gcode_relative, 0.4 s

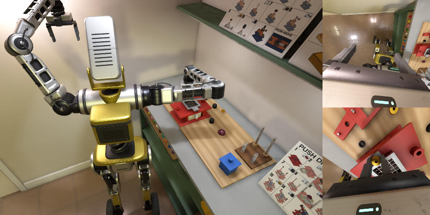R 304 -464 128, 0 0 -100, -20 -98 0, 24. L 343 212 567, 0 0 -100, 0 -100 0, 110. Base. Camera -737 -117 987, 74 -12 -66, -16 -99 0

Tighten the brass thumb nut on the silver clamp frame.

T1 G91 G1 X0.1 Y0.4 Z0.0 A0.1 B0.3 C-50.7 S0.5
